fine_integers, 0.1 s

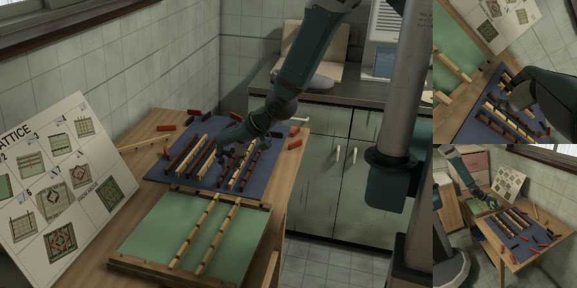R 135 552 84, 15 8 -99, -4 100 7, 4, tips 15 33 124, 16 61 126, 6 43 74. Base. Camera -814 186 662, 82 35 -45, 40 -92 1
13532,55152,8374,-513,29840,1098,416,1535,3295,12405,1556,6123,12592,622,4299,7384,0,0,0

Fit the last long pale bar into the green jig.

13514,55160,8370,-520,29846,1098,384,1554,3303,12407,1544,6114,12588,613,4302,7399,5905,58,214
